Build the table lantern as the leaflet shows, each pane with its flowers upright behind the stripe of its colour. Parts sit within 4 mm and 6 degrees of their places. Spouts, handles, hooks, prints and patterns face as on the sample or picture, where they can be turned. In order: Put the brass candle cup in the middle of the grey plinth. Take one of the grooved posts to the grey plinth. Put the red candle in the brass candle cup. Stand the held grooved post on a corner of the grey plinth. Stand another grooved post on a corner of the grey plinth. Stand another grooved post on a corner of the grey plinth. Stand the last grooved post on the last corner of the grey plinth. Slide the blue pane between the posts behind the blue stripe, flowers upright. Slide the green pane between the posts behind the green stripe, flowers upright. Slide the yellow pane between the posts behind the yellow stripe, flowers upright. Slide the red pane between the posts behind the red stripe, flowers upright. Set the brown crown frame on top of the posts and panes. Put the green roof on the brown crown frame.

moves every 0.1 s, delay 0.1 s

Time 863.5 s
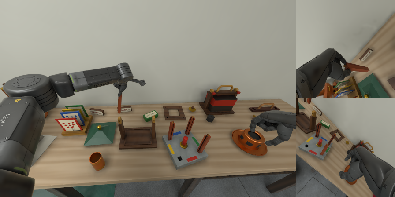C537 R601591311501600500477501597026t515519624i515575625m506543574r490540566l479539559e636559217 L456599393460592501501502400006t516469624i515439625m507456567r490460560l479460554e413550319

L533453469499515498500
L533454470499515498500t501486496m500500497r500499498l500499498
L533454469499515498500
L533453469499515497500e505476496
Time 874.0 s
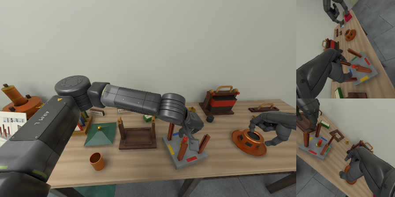C537 R601592312501600500477500597026t515519624i515575625m506543574r490540566l479539559e635559218 L540603322497598518405503470024t515480624i515425626m506457574r490460566l479461559e440554326

hold
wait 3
L498500500
hold
hold
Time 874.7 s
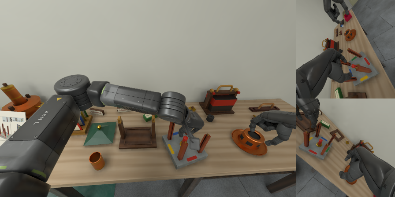C537 R601591311500600499477501597026t515519624i515575625m506543574r490540566l479539559e635559218 L539602322497598518405503470024t515480624i515425626m506457574r490460566l479461559e440554326

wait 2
Lt500504501i500496501m500500504
Lt500513501i502487501m499495521
Lt500524500i506476500m498473543
Lt500527498i505478499m499448545
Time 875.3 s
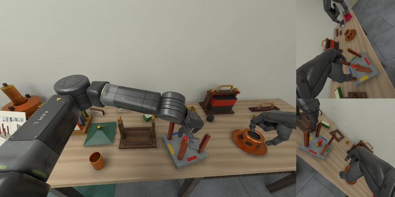C537 R601591311500600499477501597026t515519624i515575625m506543574r490540566l479539559e635559218 L539602322497598518405503470031t515485625i515420627m506457581r490460566l479461559e440554326

Li506484498m501447528
Lt500510498i504492498m502461508
Li503496499m502482500
hold
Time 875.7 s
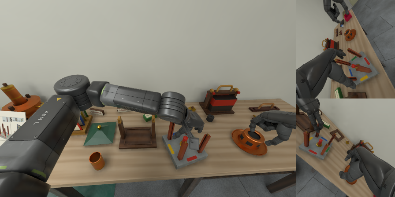C537 R601591311501600499477501597026t515519624i515575625m506543574r490540566l479539559e635559218 L539602322497598518405503470096t515511623i523396625m506401626r490460566l479461559e440554326

L498499500t500497501i500503501m500503500
L492499502500498500500t500492501i500509501m500511500
L483499505499496500500t500489501i500512501m500512500
L468499511499493500500t500488501i500510500m500511500
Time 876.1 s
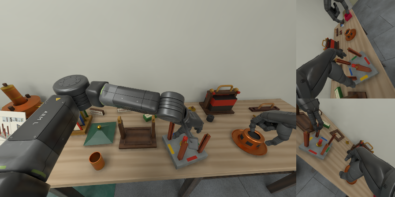C537 R601591311500600499477501597026t515519624i515575625m506543574r490540566l479539559e635559218 L539602322497598518405503469095t515509624i523399626m506399626r490460566l479461559e439554326

L454500515498490500500t500489500i500509499m500512500e460498494
L445500519498488500500t500489500i500510500m500512500
L442499520498487500500t500489500i500511500m500512500
L442499520498486500500t500489500i500512500m500512500
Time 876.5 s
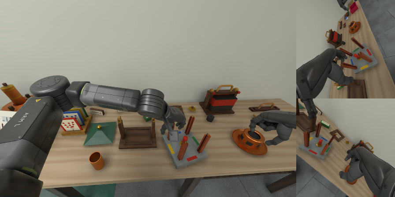C537 R601591311500600499477501597026t515519624i515575625m506543574r490540566l479539559e636559218 L521602328495599515410502456062t515493625i524415626m506416626r490460566l479461559e425554323

L441499520498486500500t500490500i500511500m500512500
L441500520498486500500t500490500i500512500m500513500e450498476
L441499521498487500500t500491500i500513500m500512500e453497473
L441499521498487500500t500490500i500508500m500506500
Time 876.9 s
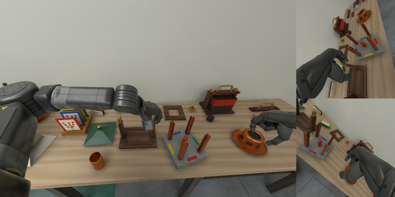C537 R601591311500600500477501597026t515519624i515575625m506543574r490540566l479539559e636559218 L502602335493599512418501443038t515482625i524427626m506430626r490460566l479461559e405555316

L441499520498487500500t500489500i500506500m500504500
L441500520498486500500t501497499i500503499m500503499
L442499520498486500500t501493498i499507498m500506498r500500498l500500499
L442499521498486500500t500499500i500501500m500501500r500500501l500501500
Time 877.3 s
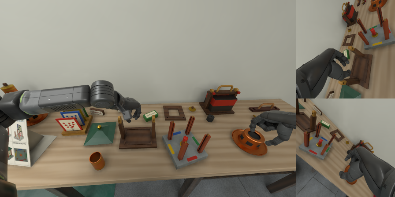C537 R601591311500600500477501597026t515519624i515575625m506543574r490540566l479539559e636559218 L477603344492599507431500427018t515471624i523438625m506438625r490460566l479461559e389555304

L442500521498487499500t500494499i500502500m500502499r500500499
L441501521499487499500t501489497i500504499m500503498r500499498l500500498
L441501521499487499500t500501500i500499500m500499500r500500501l500500501
L442504521499486500500t499503502m500497502l500500501
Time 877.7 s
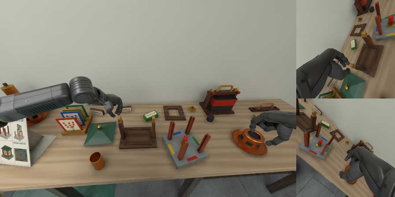C537 R601591311501600500477501597026t515519624i515575625m506543574r490540566l479539559e636559218 L455603352492600504445499416006t516462622i523442624m506442623r490459564l478461558e378557291

L442507521498486499500t499506502m500496502r500500502
L442510520498486499500
L441511521498487499500
L442513521499487499500
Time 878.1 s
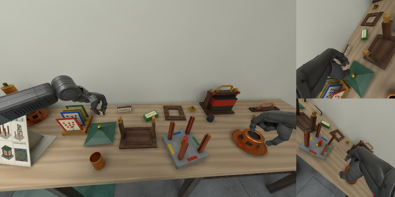C537 R601591311501600500477501597026t515519624i515575625m506543574r490540566l479539559e636559218 L433606360493600500461497408015t515468624i523439625m506438625r490460566l478461560e372558282

L442512521499487499500
L442512520499486499500
L442512520499486499500
L442513521499486499500e499499499
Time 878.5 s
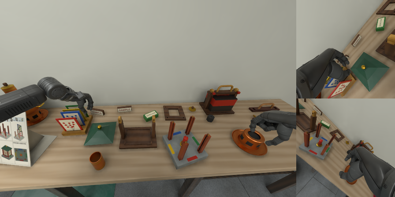C537 R601591311501600500477501597026t515519624i515575625m506543574r490540566l479539559e636559218 L411611367496600497478496403015t515468624i523439625m506438625r490460566l478461560e370559277

L442512521499487499500e500499502
L442511521500487499500e502499505
L444512520500487499500
L448510518500487499500
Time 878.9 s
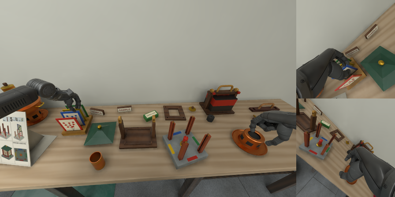C537 R601591311501600499477501597026t515519624i515575625m506543574r490540566l479539559e636559218 L388616375498600495495495400015t515468624i523438625m506438625r490460566l478461560e370559277

L456509515499489499500
L470505511500493500500
L484503506500496500500
L495500502
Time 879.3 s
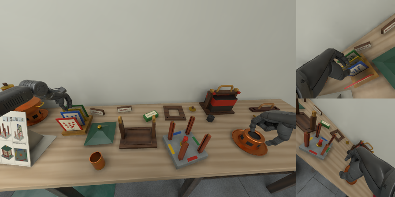C537 R601591311501600500477501597026t515519624i515575625m506543574r490540566l479539559e636559217 L373619380501600494508494400015t515468624i523438625m506438625r490460566l478461560e372560281

L499499500
hold
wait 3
L502499500
hold
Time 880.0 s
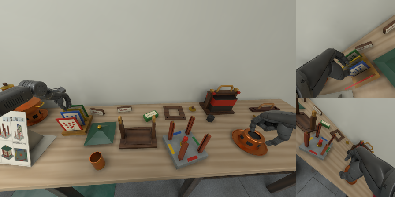C537 R601591311501600499477501597026t515519624i515575625m506543574r490540566l479539559e636559218 L372619381501600494509494401015t515468624i523438625m506438625r490460566l478461560e372561282

L502498500
hold
hold
hold
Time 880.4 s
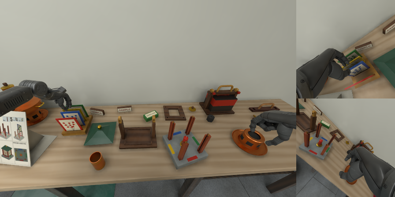C537 R601591311501600499477501597026t515519624i515575625m506543574r490540566l479539559e636559218 L373619381501600494509494401015t515468624i523438625m506438625r490460566l478461560e372561282

L501504500
L501510499
L501520499
L500525499
L500521500501500500500
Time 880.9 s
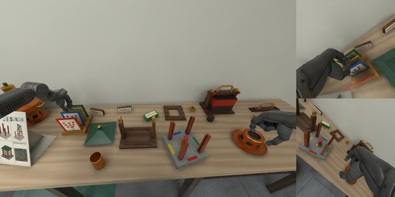C537 R601591311501600500477501597026t515519624i515575625m506543574r490540566l479539559e636559218 L373623381501600494509494401015t515468624i523438625m506438625r490460566l478461560e373561282

L500513499
L501506499
hold
hold
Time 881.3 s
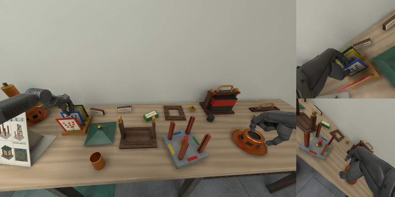C537 R601591311501600499477501597026t515519624i515575625m506543574r490540566l479539559e636559217 L373629381501600495509495401015t515468624i523438625m506438625r490460566l478461560e373563283

hold
Lt500495500i500504500m500505500
hold
Li500504500m500505500
Lt500496500i500504500m500505500
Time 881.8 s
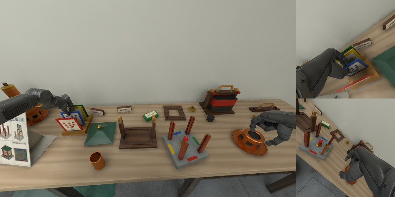C537 R601591311501600499477501597026t515519624i515575625m506543574r490540566l479539559e636559218 L373630381501600495509495401007t515464624i523442625m506442625r490460566l478461560e373563283

Lt500496500i500504500m500505500
Lt500496500i500504500m500505500
Lt500501500i500505500m500501499
Lt500497499i500501500m500502499
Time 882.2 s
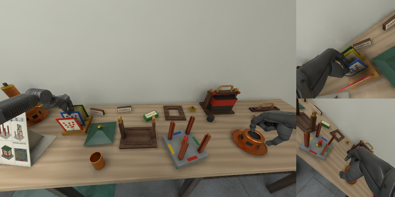C537 R601591311501600500477501597026t515519624i515575625m506543574r490540566l479539559e636559218 L373629381501600495509495401002t515462625i524445625m507446626r490460566l478461560e373563283

Lt501490497i499502499m499504498r500500498l501500499
Lt502484494i499504497m499506497r500500497l501500497
L500496500t502484494i499506497m499507496
L500491500m500508496r500500497l501500497
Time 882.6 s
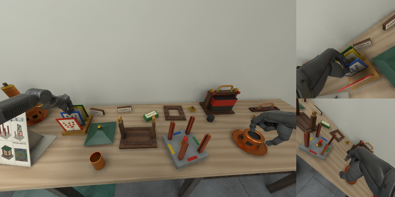C537 R601591311501600499477501597026t515519624i515575625m506543574r490540566l479539559e636559218 L373629381501600495509495401000t515461624i524446625m506446626r490460564l479461558e373563283

L501480501t501486495r500500497l501499497
L501469501
L501458502r500500497l500500498
L500451502l500500498
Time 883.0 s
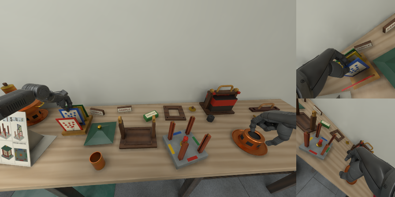C537 R601591311501600499477501597026t515519624i515575625m506543574r490540566l479539559e636559217 L373623381501600495509495401000t515461624i524446625m507446625r490460561l479460555e373562282

L502446501r500499497l500500498e499487501
L503441500e500486501
L510440498e502486502
L520442497r499499498l500499499e503488504
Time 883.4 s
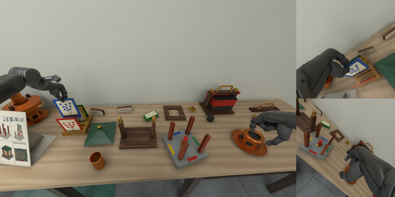C537 R601591311501600500477501597026t515519624i515575625m506543574r490540566l479539559e636559217 L373604382501600495509495401000t515461624i524446625m507446625r490459558l479460553e372558282

L532446495500499501500e503488505
L540450494e504489505
L547455493500498500500e506488509
L552462493r500498499l500499499e507490510
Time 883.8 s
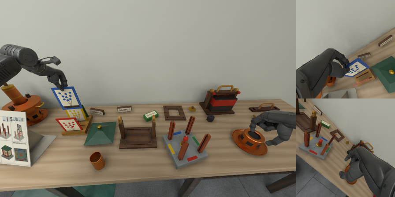C537 R601591311501600499477501597026t515519624i515575625m506543574r490540566l479539559e636559218 L385581380500600496510496401000t515461624i524446625m507446625r490458556l478459552e373553283

L556473492500498500500e508491512
L559485491500498500500e508491511
L561495490500498500500
L562498490500498500500
